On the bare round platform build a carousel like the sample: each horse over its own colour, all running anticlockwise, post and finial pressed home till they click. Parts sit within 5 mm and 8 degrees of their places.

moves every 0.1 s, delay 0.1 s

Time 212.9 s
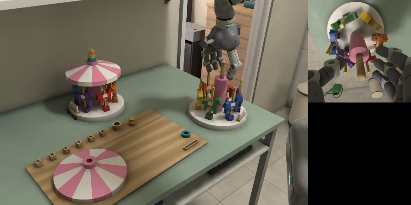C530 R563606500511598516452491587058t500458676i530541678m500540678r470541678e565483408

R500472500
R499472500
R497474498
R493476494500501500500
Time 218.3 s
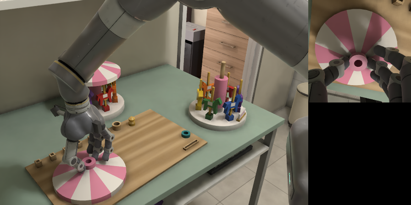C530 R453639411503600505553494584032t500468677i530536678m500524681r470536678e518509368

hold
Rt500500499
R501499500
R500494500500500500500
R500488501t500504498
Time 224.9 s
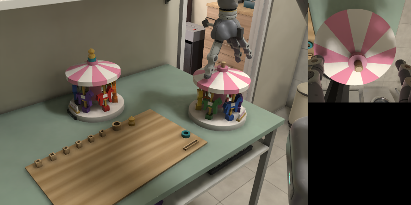C530 R564603501506600505576492565152t500411678i530622659m500589679r470617663e558487410

R500496499t500511499m500489499
R500493499m500489499
R500491499t500510499m500489499
R499489499t500508500m500488500
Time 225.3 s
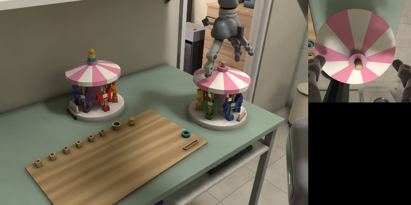C530 R564601500506600505576492565139t500417676i530624657m500580678r470624657e558487409

R499488497500501500500t500508500m500487500
R500487494500502500500t500507500m500487500
R502488489500503500500t500507499m500488500
R503490484500504500500t500507499m500487500
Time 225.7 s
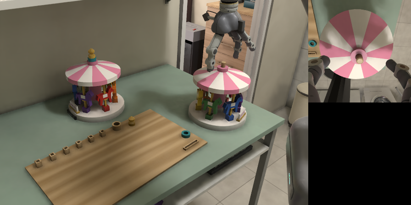C530 R564596499506600505577492563116t500426676i530624657m500565678r470624657e560484406

R503492478500506500500t500508499m500487500
R503494474499508500500t500509500m500488499
R500499470499511501500t500509500m500488492
R496505468500514501500t500510500m500488487
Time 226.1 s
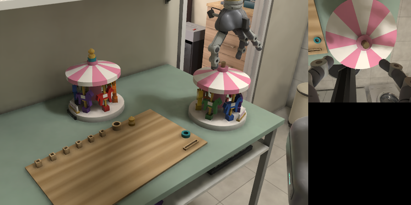C530 R565592490506600505582492556092t500434676i530624657m500550678r470624657e563479398

R494509467500515501500t500510500m500487484
R492511468499515501500t500510500m500495492
R488516472499516501500t500510499m500496495
R484521476499517500500t500512492m500497498
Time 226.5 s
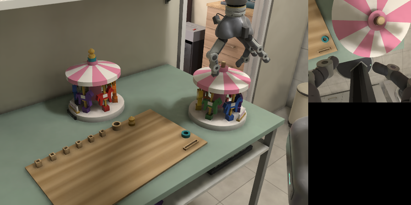C530 R563596475505600504593494536066t500445676i530624657m500534662r470624657e565475389

R482524480499517500500t500512487
R480525483500517501500t500512484
R480526486500517501500t500509492m500498499
R479527489500516501500t500502502i500497503m500494498r500497503
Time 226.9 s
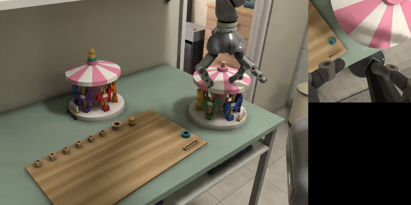C530 R555606466505600502599495510048t500460664i530624657m500532660r470624657e559477387

R478528492500515501500t500497502i500501500m500500501r500500499
R478528495500514501500t500500497m500502501
R478528496500513501500t500502495i500501499m500503501
R479528497500511500500t500501498m500500499r500503497
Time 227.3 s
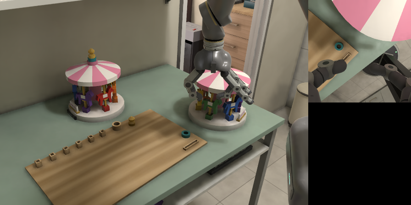C530 R545619462505600500599495485044t500463662i530625657m500530660r470621660e547484388

R481526498500508500500t500502501i500499501m500494498r500502498
R482525500500505501500t500501499i500502498m500501500r500505495
R484523501500503501500i500502498m500498499r500504496
R486521501500502501500t500501498i500503497m500503501r500503497
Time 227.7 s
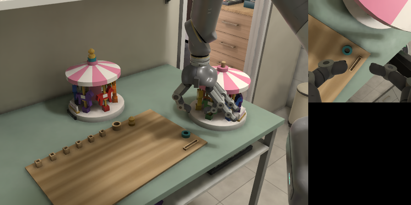C530 R536631461505600499596495472040t500465659i530622659m500528659r470619662e537493391

R488518501m500502501
R491515501i500504496r500506494
R493512501
R495509501
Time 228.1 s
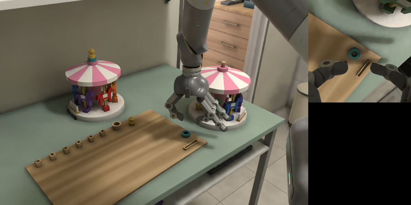C530 R531639462504600498595496470041t500466658i530622659m500531660r470617663e531499394

R497507501i500504496
R498505501
Ri500503497
R499500500
